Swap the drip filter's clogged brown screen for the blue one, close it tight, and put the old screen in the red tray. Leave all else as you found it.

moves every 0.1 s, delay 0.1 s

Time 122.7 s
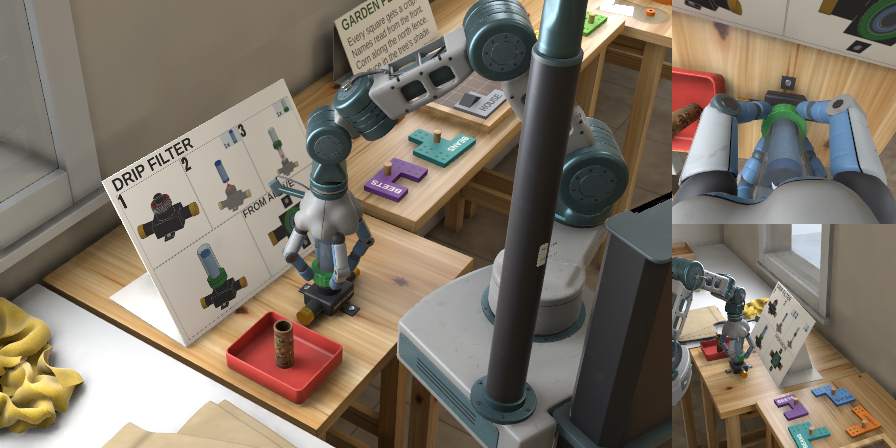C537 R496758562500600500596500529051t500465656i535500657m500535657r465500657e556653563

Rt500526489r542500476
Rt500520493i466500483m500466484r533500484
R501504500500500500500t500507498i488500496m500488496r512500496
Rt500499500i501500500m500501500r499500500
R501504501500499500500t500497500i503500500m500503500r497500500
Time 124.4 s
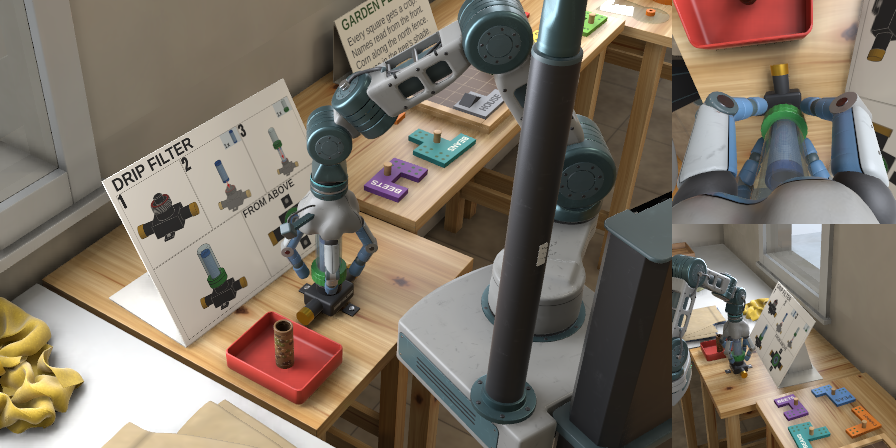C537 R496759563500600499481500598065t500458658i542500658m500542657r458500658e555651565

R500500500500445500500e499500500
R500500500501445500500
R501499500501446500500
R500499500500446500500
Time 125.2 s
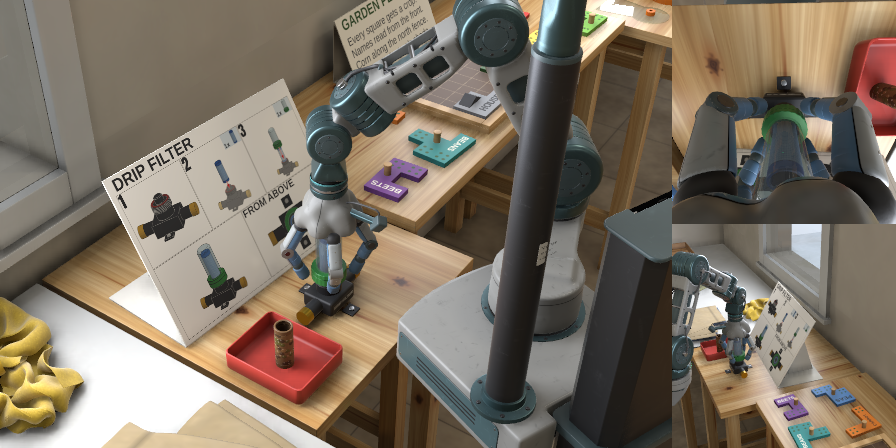C537 R496758563500600500407500463065t500458658i542500658m500542657r458500658e553649566

R500499500501445500500
R501500500501446500500
R500500500500446500500
R500499500500445500500
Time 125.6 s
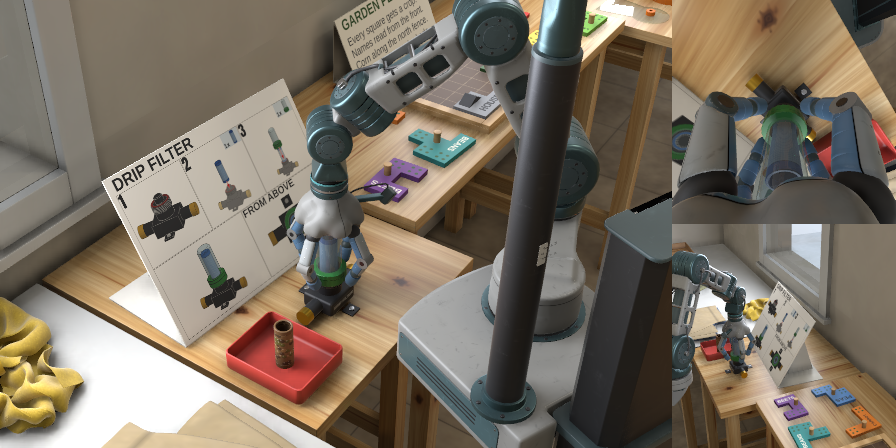C537 R496758563500600500464500407065t500458658i542500658m500542657r458500658e553648566

R500499500500445500500
R500500500500445500500
R499500500500445500500e502502499
R500499500501445500500
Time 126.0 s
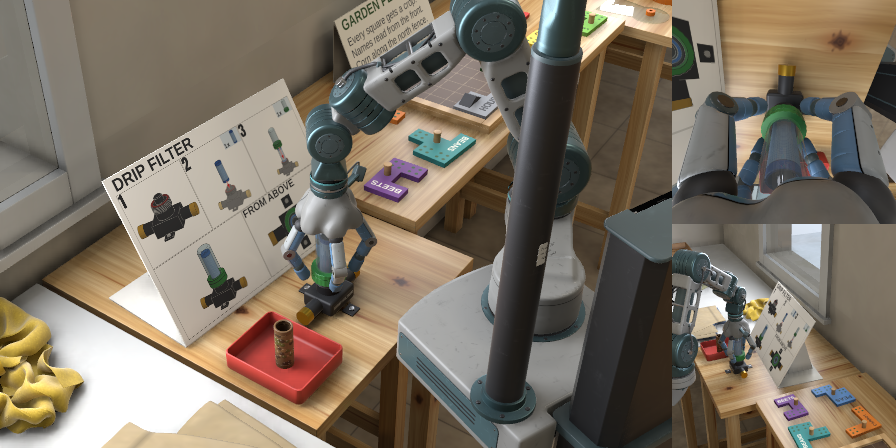C537 R496758563500600500535500406065t500458658i542500658m500542657r458500658e552647567

R501499499501446500500
R500500500500446500500
R499500500500449500500
R500499500500468500500
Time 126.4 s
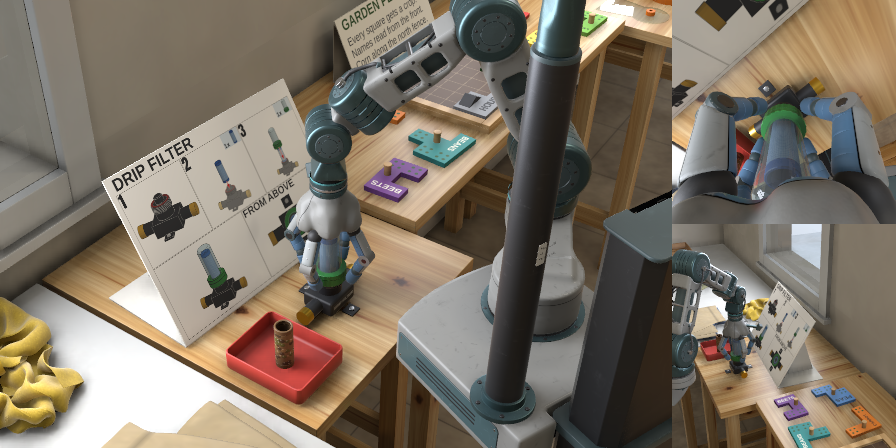C537 R496758563500600500595500470065t500458658i542500658m500542657r458500658e552647566

R500500500500489500500
hold
hold
hold
hold
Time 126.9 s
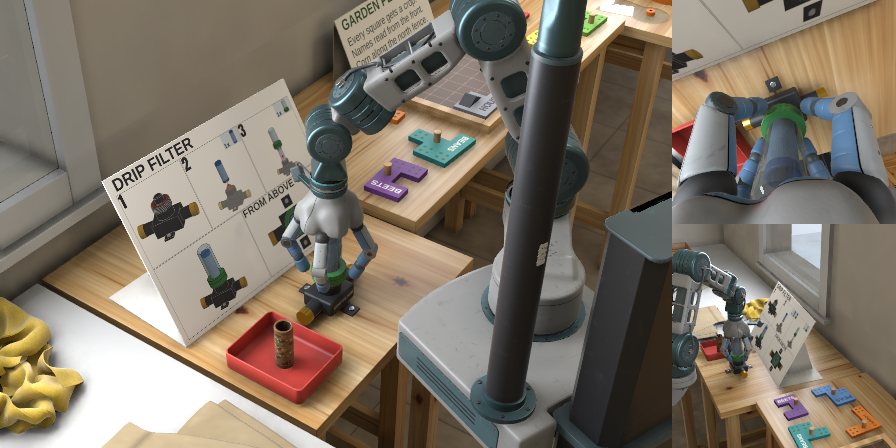C537 R496758563500600500598500479065t500458658i542500658m500542657r458500658e552647566

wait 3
Rt500505500i494500500m500491501r506500500
hold
Rt500505500i494500500m500495500r506500500
R500500500500505500500t500505500i495500500m500500499r505500500
R499500500500523500500t500506498i491500497m500490497r509500497
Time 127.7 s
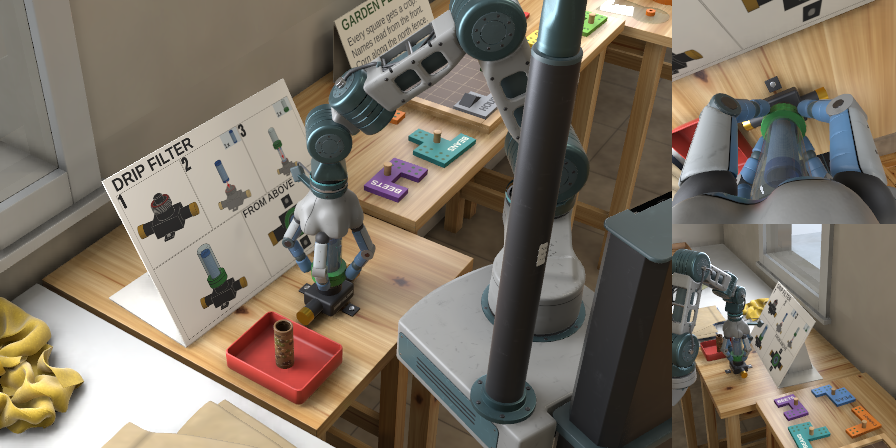C537 R496758562500600500598500478055t500462658i537500658m500537658r462500658e552647566

R500501500500542500500t500516494i475500489m500472489r526500489
R500501500500552500500t500525488i461500479m500459479r539500479
R500500500500555500500i462500480
R500500500500555500500t500523490i463500481r537500481e503503499
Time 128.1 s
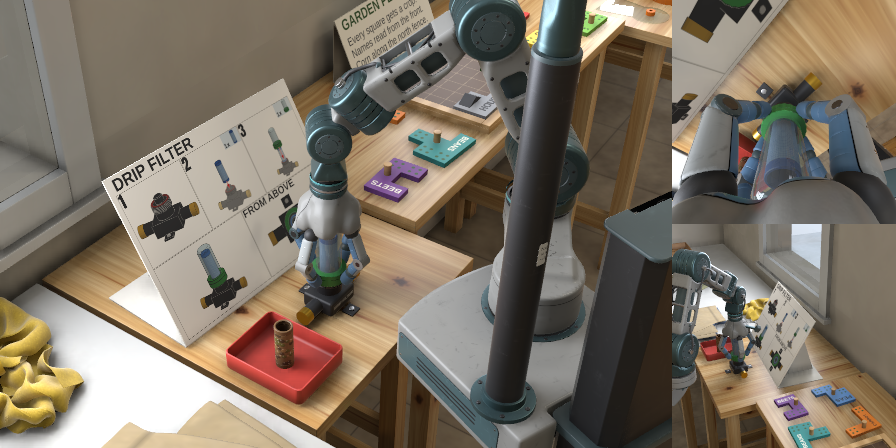C537 R496758562500600500566500425051t500465657i535500657m500535657r465500657e552647567

R500500500500555500500t500524490i462500480m500460479r538500480
R500499500501555500500t500524489i461500479m500459478r539500479
R500500500501555500500
R500500500500555500500
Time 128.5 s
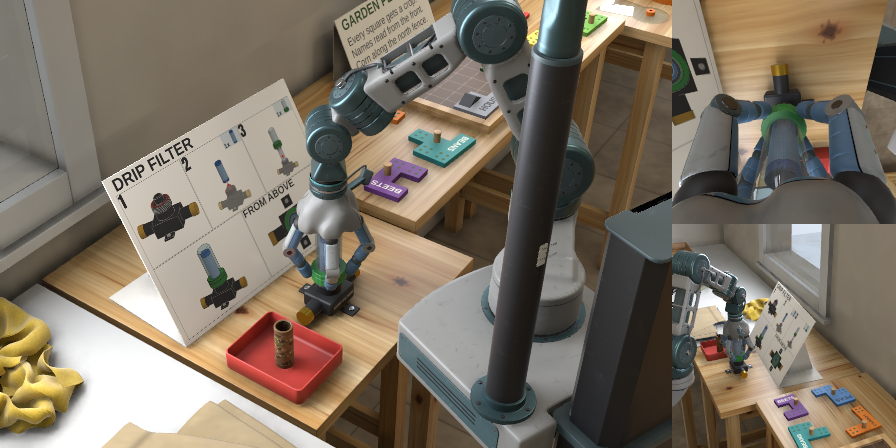C537 R496758562500600500490500401051t500465656i535500657m500535657r465500657e552648566

R500500501500555500500
R500500501500555500500e503504498
R500500500501555500500
R500499500501555500500t500525489i460501478m500459477r540501478
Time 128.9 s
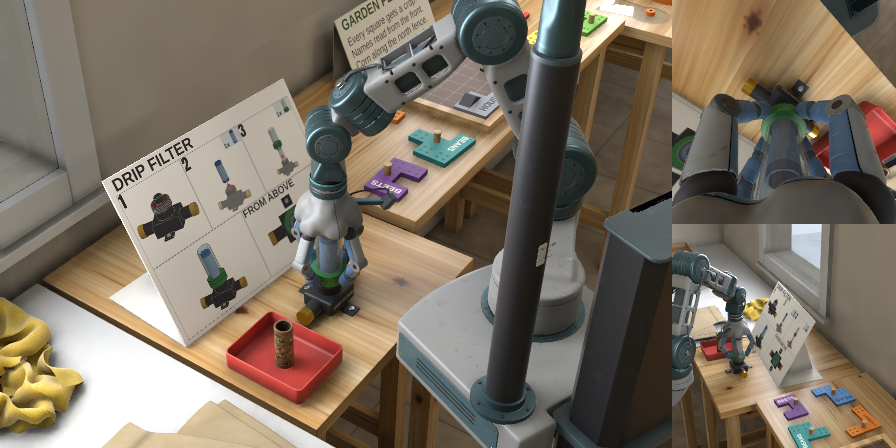C537 R496758562500600500426500432051t500465656i535500657m500535657r465500657e553649566

R500500501500555499500
R500500501500555500500
R500500501500555500500
R500500500500555500500
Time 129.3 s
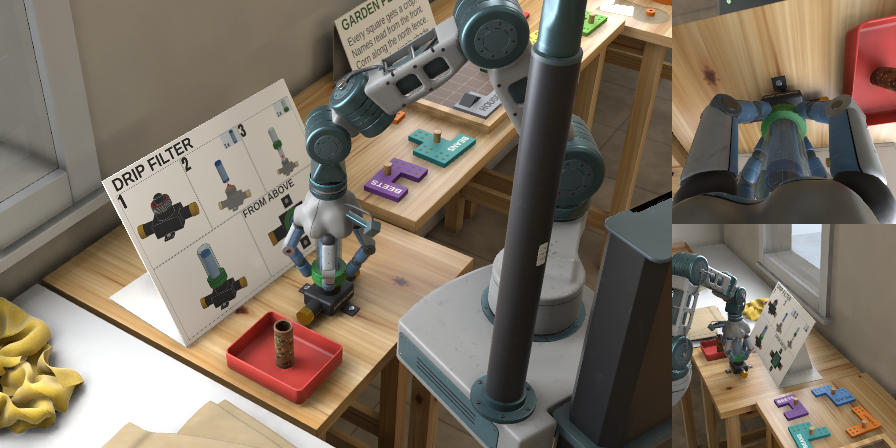C537 R496758562500600500402500519051t500465656i535500657m500535657r465500657e553649565

R500500500500555500500e503504498
R500499500500555500500
R500499500499555500500
R500500500499555500500
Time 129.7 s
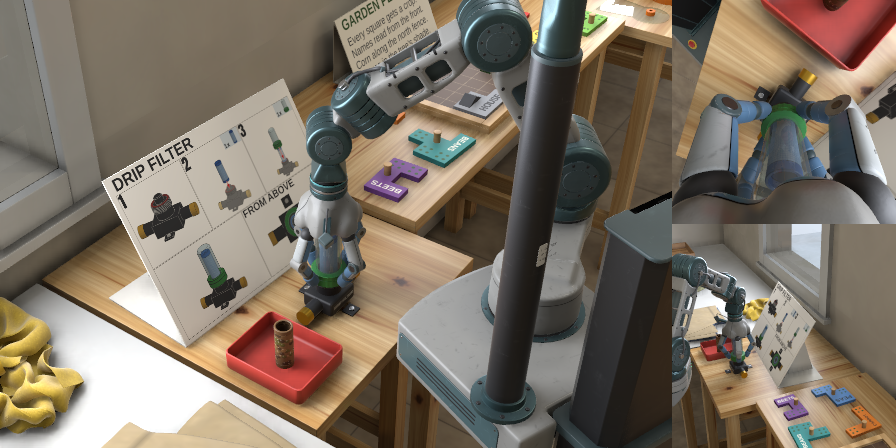C537 R496758562500600500447500585051t500465656i535500657m500535657r465500657e554651565

R500500500500555500500
R500500500500554500500e502504497
R500500500499554500500
R500500500499555500500
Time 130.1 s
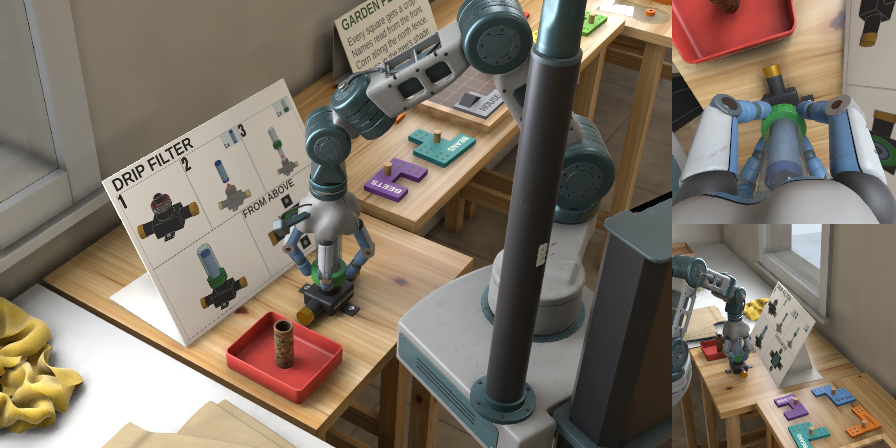C537 R496759563500600500527500596051t500465656i535500657m500535657r465500657e555652564

R500500500500555500500i460501478r540501478
R500499500500555500500i460501478r540501478
R500500500500551501500i460501478r540501478
R500500500500532501500i460501478r540501478e505503497
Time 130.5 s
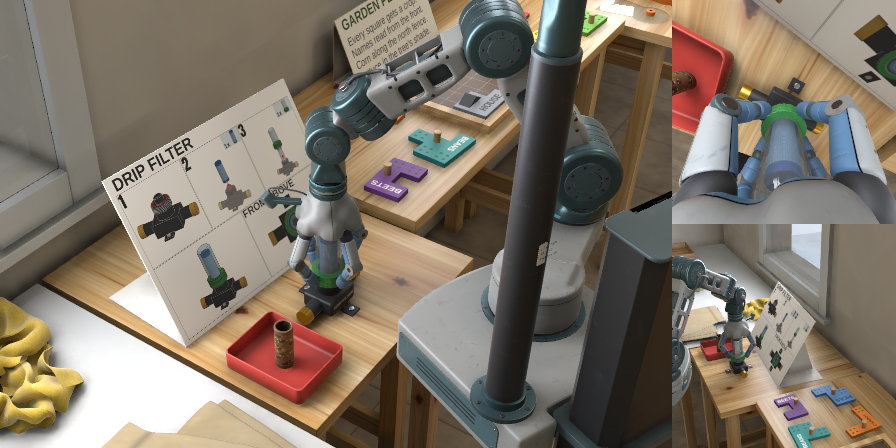C537 R496759563500600500589500546051t500465656i535500657m500535657r465500657e555652564

Ri460502478r540502478
R500499500499502500500i460502478r540502478
Ri460502478r540502478
Ri460502478r540502478
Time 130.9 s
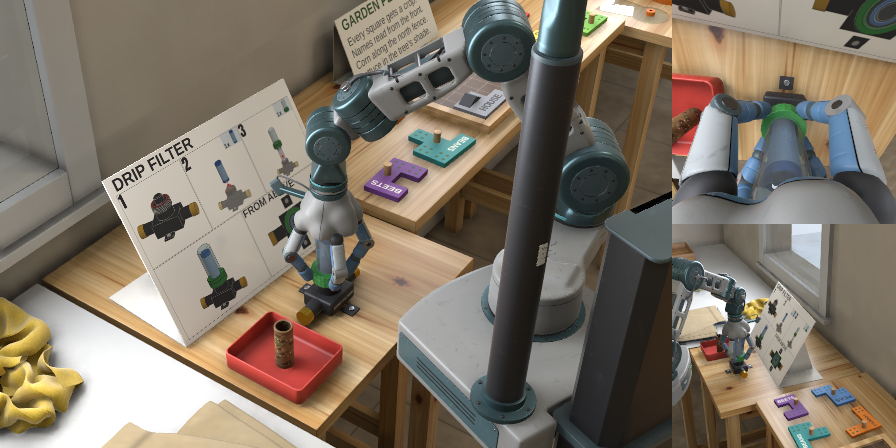C537 R496759563500600500596500528051t500465656i535500657m500535657r465500657e556653563

Ri460502478r540502478
Ri460502478r540502478
Ri460502478r540502478
Ri460502478r540502478
Ri460502478r540502478
Ri460502478r540502478
Ri460502478r540502478
Ri460502478r540502478
Rt500513495i478501491m500477491r522501491
Rt500499500i501500500m500499500r501500500
R500499500500499501500t500498500i502500500m500502500r498500500
Rt500496500i504500500m500504500r496500500
R500499500500498500500t500496500i504500500m500504500r496500500
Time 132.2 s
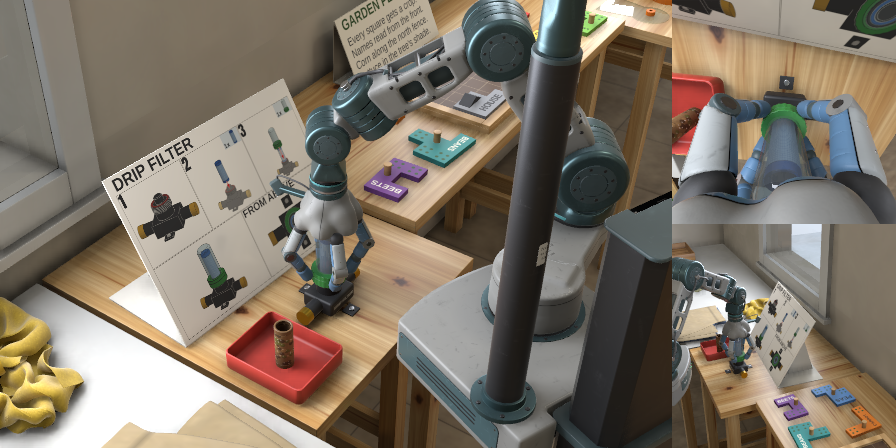C537 R496758562500600500596500529056t500462657i537500657m500537658r462500658e556653563

R500499500500495500500
R500500500500485500500t500499500i503500500m500503500r497500500
R500500500500469500500t500499501
R500500500500455500500
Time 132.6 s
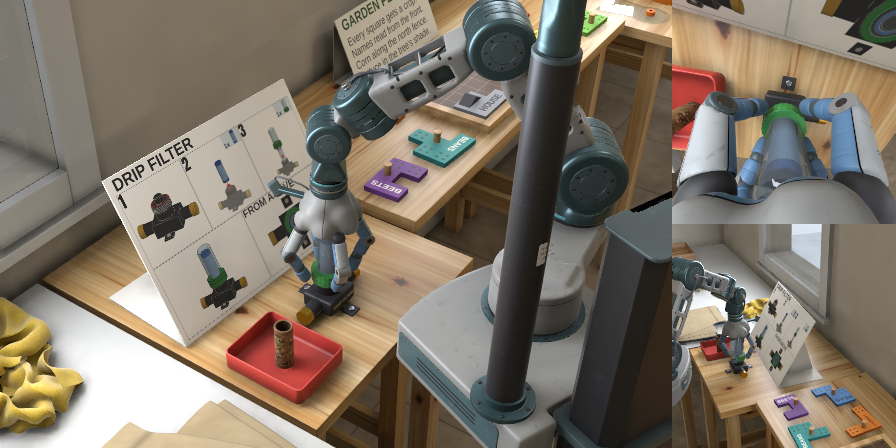C537 R496758562500600500589500545063t500459657i541500657m500541658r459500658e556653564

R500500500500448500500m500501500
R501500500500446500500
R500500500500445500500
R500500500500445500500
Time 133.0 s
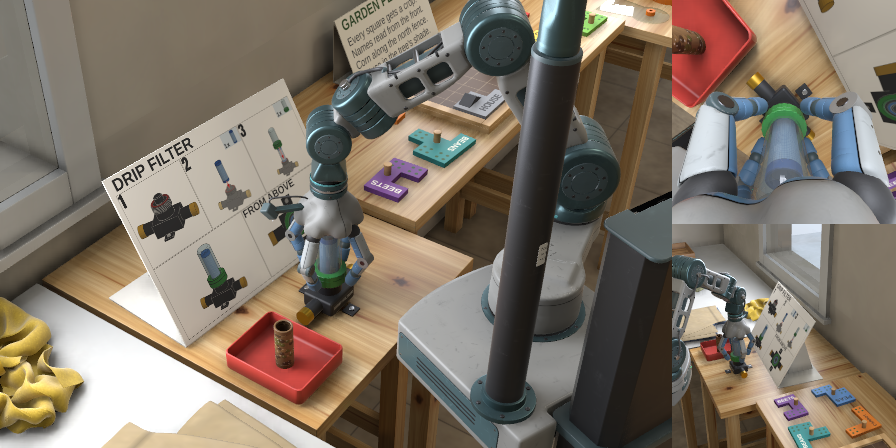C537 R496758562500600500532500595065t500458658i542500657m500542658r458500658e555651565

R500500500500445500500e499500500
R500500500500446500500
R501500500500446500500
R500500500501445500500
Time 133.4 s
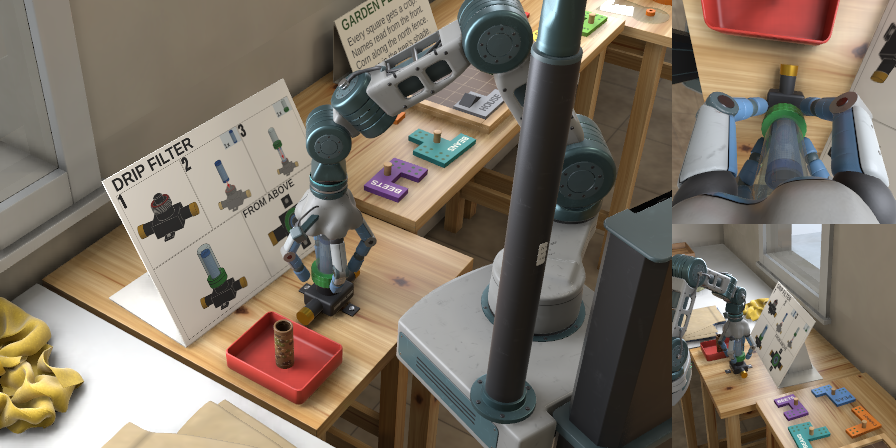C537 R496758562500600499452500588065t500458658i542500657m500542658r458500658e554650565

R500500500501445500500
R500500500500445500500
R499500500500445500500e499501500
R500500501500445500500
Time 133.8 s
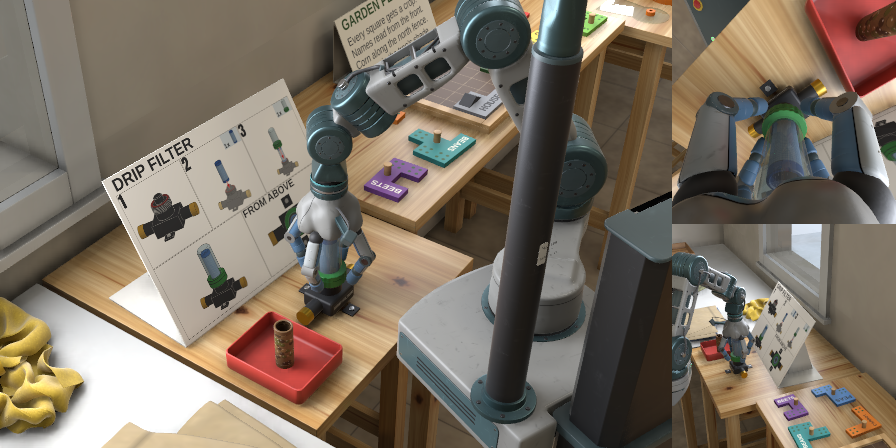C537 R496758562500600500403500524065t500458658i542500657m500542658r458500658e554649565

R501500500500445500500t500499500
R499500500501446500500
R500500500501446500500
R501500500500445500500
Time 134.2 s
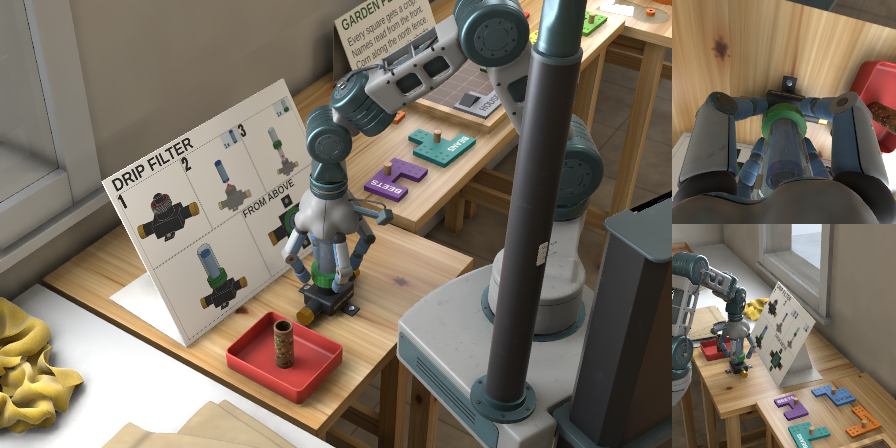C537 R496758562500600500417500445066t500457658i542500657m500542658r458500658e553648566

R500500500500445499500
R499500500501445500500e499501499
R500500500501445500500
R501499500500445500500
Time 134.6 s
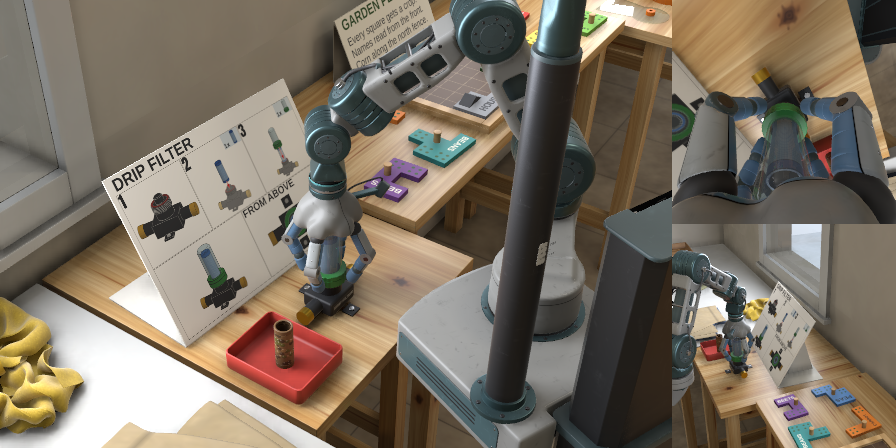C537 R496758563500600500474500403066t500457658i542500657m500542658r458500658e552648566

R500500500500446500500
R500501500500446500500
R500499500500445500500
R500499500500445500500
